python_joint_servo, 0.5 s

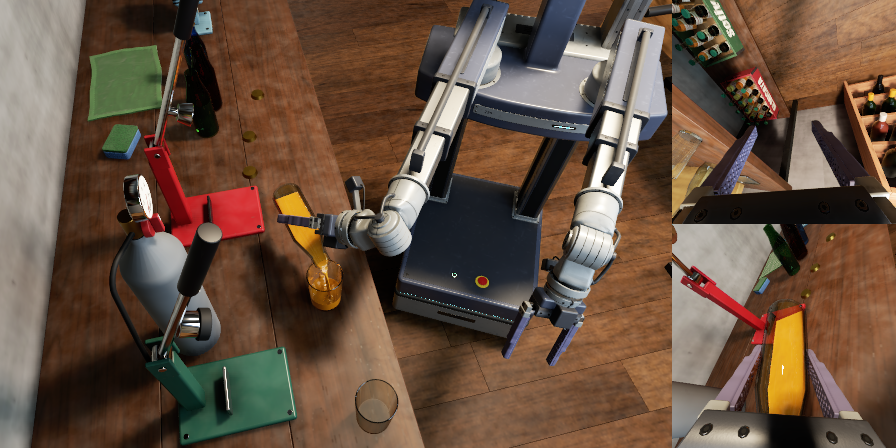R joints 7 124 107 -59 -99 -37, 616 -445 125, -26 -82 -51, -52 56 -64, 60. L joints -10 69 102 0 -60 25, 730 50 40, 49 -9 -87, -20 96 -21, 80. Torso joints 617. Camera 1151 -199 932, -55 -17 -82, -28 96 -1
right.servo_j([0.125, 0.124, 0.107, -1.033, -1.723, -0.637])
right.gripper.move(0.060)
left.servo_j([-0.173, 0.069, 0.102, 0.006, -1.047, 0.432])
left.gripper.move(0.080)
torso.move(0.617)

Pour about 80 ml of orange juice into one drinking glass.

right.servo_j([0.148, 0.111, 0.094, -0.933, -1.584, -0.469])
right.gripper.move(0.049)
